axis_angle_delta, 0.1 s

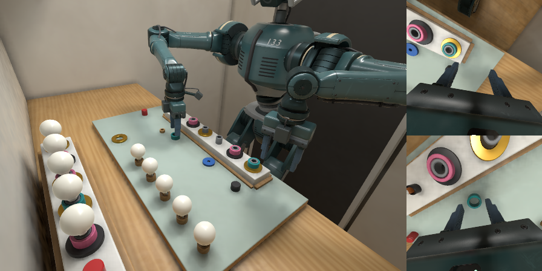R 418 -87 884, 0 0 -100, 27 96 0, 50. L 331 298 948, 0 0 -100, -26 97 0, 70. Base. Camera 775 523 1287, -54 -66 -52, -80 60 5

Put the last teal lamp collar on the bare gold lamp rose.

right position: 0.0 0.0 -1.0
left position: 0.0 0.0 0.0
base: 0.0 0.0 0.0
